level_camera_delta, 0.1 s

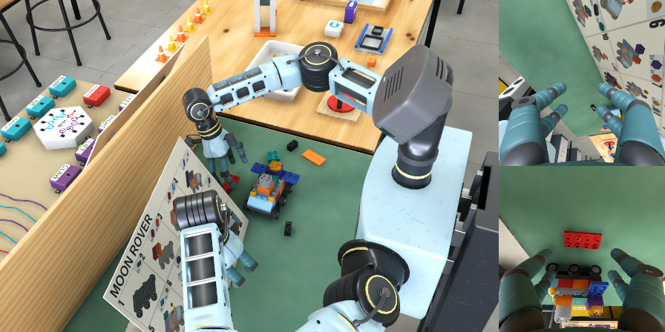R -74 1018 1000, 33 94 -11, 31 0 95, 81, tips 19 -49 131, 19 48 131, -19 48 132, -19 -49 132. L -61 879 606, 17 97 20, -75 -1 67, 43, tips 19 30 131, 19 -29 131, -19 -30 131, -19 30 131. Base. Camera 1973, -2 71 71, 100 3 0

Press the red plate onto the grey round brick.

R499501500500500501501t500499500i500501500m500500500r500500500 L500500500500500500501t500500500i500500500m500501500r500500500 B500500500
